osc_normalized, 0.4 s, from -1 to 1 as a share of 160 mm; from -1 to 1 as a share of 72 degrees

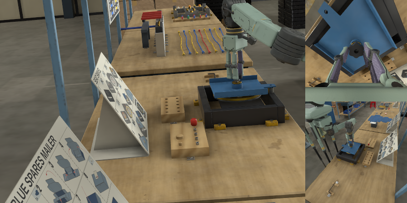R 599 -91 152, 0 0 -100, 66 75 0, 42. Base. Camera 857 1699 614, 4 -96 -29, -100 -1 -9

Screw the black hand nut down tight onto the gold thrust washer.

[0.000, 0.000, 0.000, 0.001, 0.001, -0.004, 0.06, 0.000, 0.000, 0.000]
